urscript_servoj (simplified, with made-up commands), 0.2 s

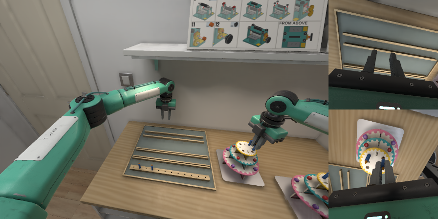R joints 94 58 -90 107 94 -93 -64, 560 -318 192, -1 0 -100, -93 -38 1, 8. L joints 90 15 -92 57 91 -89 43, 755 97 147, 0 0 -100, 2 -100 0, 30. Torso joints 664. Base. Camera 145 12 614, 82 13 -55, 15 -99 0
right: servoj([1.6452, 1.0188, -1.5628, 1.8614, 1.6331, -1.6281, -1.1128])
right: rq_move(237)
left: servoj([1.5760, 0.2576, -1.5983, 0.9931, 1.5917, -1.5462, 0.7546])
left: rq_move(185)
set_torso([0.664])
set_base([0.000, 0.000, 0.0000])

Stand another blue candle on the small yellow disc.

right: servoj([1.6384, 1.0214, -1.5649, 1.8652, 1.6276, -1.6218, -1.1116])
right: rq_move(243)
set_base([0.000, 0.000, 0.0002])
